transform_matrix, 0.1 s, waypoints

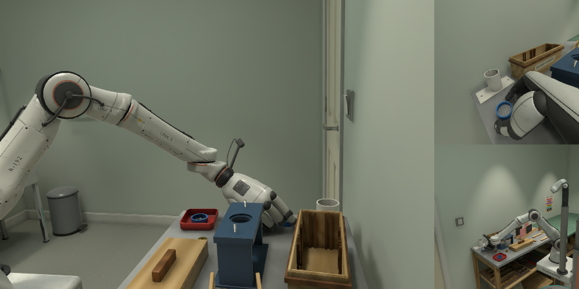R 693 411 840, 58 37 -73, 54 -84 0, 39, tips 22 25 177, 21 108 178, 9 62 105, -14 57 94, -31 55 84. Camera 685 -520 1245, -18 96 -19, 98 17 -6
matrix: 0.614 0.540 0.575 0.693 0.395 -0.841 0.369 0.411 0.683 0.000 -0.730 0.840; gripper: 0.039; thumb: 0.022 0.025 0.177; index: 0.021 0.108 0.178; middle: 0.009 0.062 0.105; ring: -0.014 0.057 0.094; little: -0.031 0.055 0.084

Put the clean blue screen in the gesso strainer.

matrix: 0.616 0.548 0.566 0.693 0.397 -0.837 0.378 0.411 0.681 -0.008 -0.733 0.839; gripper: 0.024; thumb: 0.021 0.037 0.177; index: 0.021 0.097 0.178; middle: 0.008 0.062 0.105; little: -0.030 0.054 0.084
